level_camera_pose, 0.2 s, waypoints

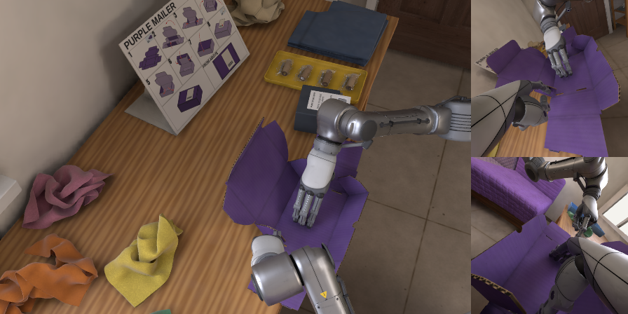R 194 1036 705, -3 100 -3, -44 -4 -90, 104, tips 9 -12 132, 25 113 135, 7 113 135, -11 113 132. L 72 1007 511, -1 100 5, 7 5 -100, 0, tips 27 -85 102, 37 -122 127, 5 -43 71, -11 -41 63. Base. Camera 1832, -1 77 64, 100 1 0
R548759426497600497456496410104t500500500i500500500m500500500r500500500 L518752378499600505507505400000t500500500i500500500m500500500r500500500 B500500500

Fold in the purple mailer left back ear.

R549763426499600498456498410093t501506502m499502501 L520751380500600505506505400000t500500501i501502502m501500500 B499500500
